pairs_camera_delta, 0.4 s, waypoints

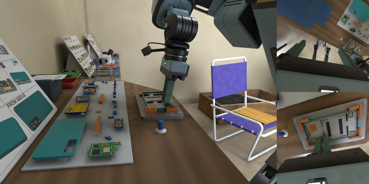R 85 20 599, -16 95 28, -10 -29 95, 6. L 92 -126 207, 1 96 30, -35 -27 90, 110. Base. Camera 226, -1 -96 -30

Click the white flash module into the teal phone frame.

R: position x=+0 y=+1 z=+0 rotation rx=+0.0 ry=-0.3 rz=+0.3 grip=+6 | L: position x=+0 y=+0 z=+0 | base forward=+0 left=+0 turn_left=+0.0
